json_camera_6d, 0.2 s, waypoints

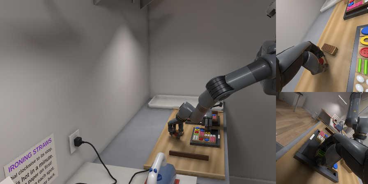R 435 234 1656, -4 100 6, -27 4 -96, 35, tips 16 20 123, 26 71 125, 6 72 125, -14 42 56. L 232 261 1611, 2 97 25, 53 20 -83, 27, tips 17 -26 124, 26 -69 125, 6 -69 124, -13 -41 62. Base. Camera 709, -3 -97 -26
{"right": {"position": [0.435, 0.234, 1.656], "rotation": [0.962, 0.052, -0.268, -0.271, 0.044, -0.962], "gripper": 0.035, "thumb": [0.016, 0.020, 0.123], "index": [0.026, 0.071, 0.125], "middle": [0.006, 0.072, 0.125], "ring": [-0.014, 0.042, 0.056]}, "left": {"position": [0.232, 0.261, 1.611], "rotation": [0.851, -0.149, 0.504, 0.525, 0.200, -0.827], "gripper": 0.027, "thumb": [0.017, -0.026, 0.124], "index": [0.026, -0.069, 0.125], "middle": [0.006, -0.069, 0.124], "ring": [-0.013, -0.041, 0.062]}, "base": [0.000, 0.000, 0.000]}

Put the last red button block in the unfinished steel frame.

{"right": {"position": [0.435, 0.234, 1.656], "rotation": [0.962, 0.052, -0.269, -0.271, 0.044, -0.962], "gripper": 0.034, "thumb": [0.016, 0.021, 0.123], "index": [0.025, 0.071, 0.125], "middle": [0.006, 0.072, 0.125], "ring": [-0.013, 0.042, 0.057]}, "left": {"position": [0.232, 0.261, 1.611], "rotation": [0.851, -0.149, 0.504, 0.525, 0.200, -0.827], "gripper": 0.012, "thumb": [0.018, -0.034, 0.122], "index": [0.025, -0.065, 0.124], "middle": [0.006, -0.065, 0.123], "ring": [-0.013, -0.041, 0.059]}, "base": [0.000, 0.000, 0.000]}
